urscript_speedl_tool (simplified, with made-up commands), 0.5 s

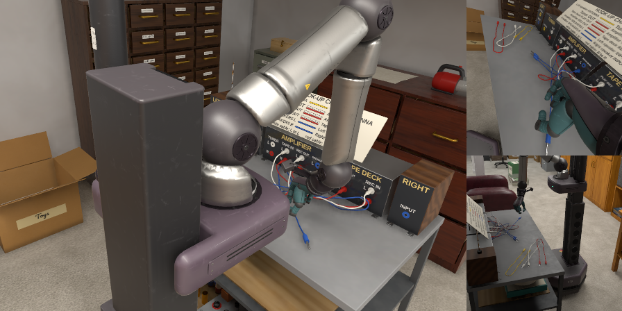R 198 617 880, -27 96 2, 4 -1 100, 14, tips 17 27 106, 17 67 108, 6 43 74, -10 40 66, -21 39 59. Base. Camera 697, 3 46 89, 100 -6 0

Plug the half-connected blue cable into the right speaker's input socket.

speedl(in_tool([-0.040, 0.000, 0.005, 0.32, -0.01, -1.15]), a=5)
rq_move(218)
set_thumb([0.000, 0.000, 0.000])
set_index([0.000, 0.000, 0.000])
set_middle([0.000, 0.000, 0.000])
set_ring([0.000, 0.000, 0.000])
set_little([0.000, 0.000, 0.000])
set_base([0.000, 0.000, 0.000])
